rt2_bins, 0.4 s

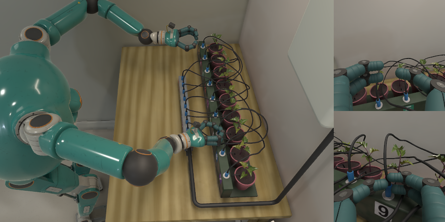R 669 -290 108, 100 4 -8, 6 -99 16, 1, tips 0 -11 129, 12 5 130, -12 9 129. L 740 112 228, 89 -46 2, -45 -88 -14, 19, tips 0 19 129, 12 -17 131, -12 -17 130. Base. Camera 262 -801 1009, 21 58 -78, 94 -35 -1

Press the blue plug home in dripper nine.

0 129 127 124 128 128 128 255 128 128 128 128 128 128 128 128 128 128 128 128 128 128 128 217 128 128 128 128 128 128 128 128 128 128 128 128
